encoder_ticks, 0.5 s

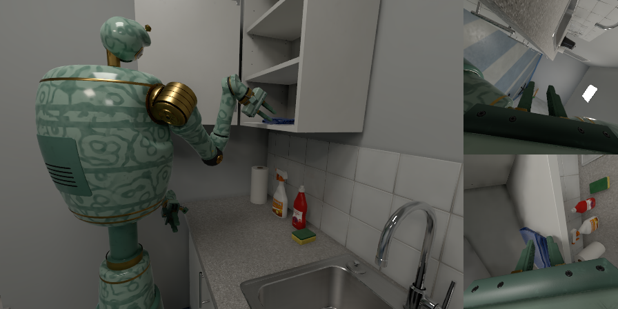R joints 47 -5 18 137 16 -146 -46, 401 -436 566, 60 -61 -51, -35 37 -86, 25. L joints 29 5 -82 51 -77 77 -42, 180 -98 82, -61 -75 -26, -1 -32 95, 26. Torso joints 619. Camera -492 -658 562, 90 40 -18, 41 -91 2
2580,1994,2254,3610,2228,391,1523,25,2378,2108,1112,2626,1167,2928,1569,26,619

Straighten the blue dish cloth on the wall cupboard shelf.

2559,2029,2272,3584,2246,442,1523,25,2378,2108,1111,2625,1168,2929,1569,26,619
